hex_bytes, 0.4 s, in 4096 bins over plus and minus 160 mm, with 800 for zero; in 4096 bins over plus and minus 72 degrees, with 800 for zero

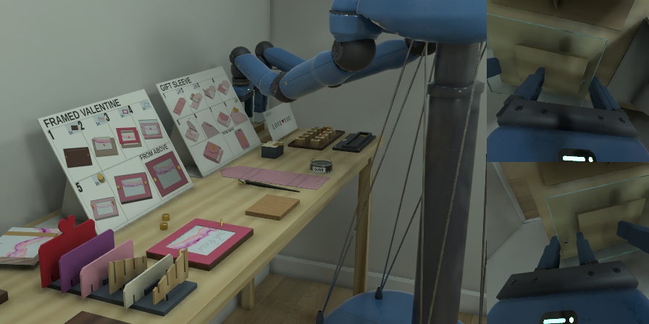R 64 503 2446, -8 98 -16, -42 -18 -89, 34. L -1 505 2308, 4 100 9, -42 10 -90, 85. Base. Camera 1371, 0 28 96, 100 0 0

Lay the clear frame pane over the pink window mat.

7FF81E788800800800A7B8007F877E8008008001AA800800800
